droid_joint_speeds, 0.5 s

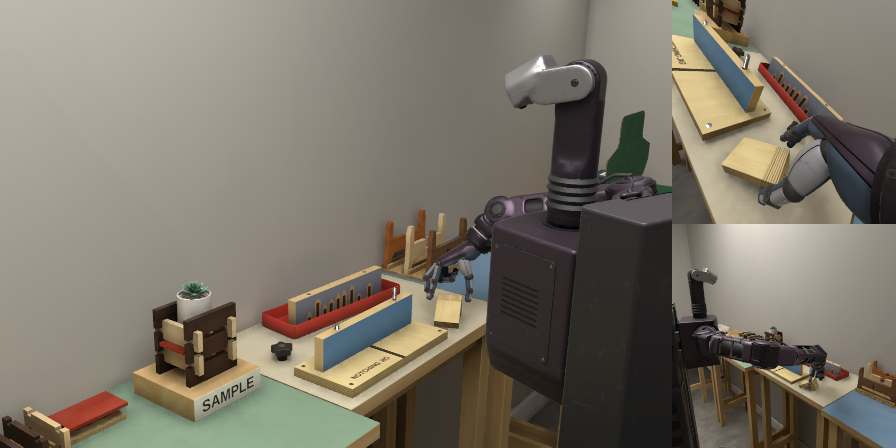R joints 94 58 -108 86 123 -45 -29, 528 -216 51, -15 16 -98, 71 71 1, 65, tips 12 1 104, 20 79 107, 5 78 105, -9 33 56, -18 33 50. Torso joints 623. Base. Camera -636 802 641, 81 -51 -28, -53 -85 1

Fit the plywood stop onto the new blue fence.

[-0.04, 0.00, 0.00, -0.01, 0.00, 0.02, -0.02, 0.31, 0.000, 0.013, 0.000, 0.001, 0.010, 0.001, 0.000, -0.015, 0.000, 0.000, 0.000, 0.000, 0.000, 0.000, 0.000, 0.000, 0.000, 0.000, 0.000]
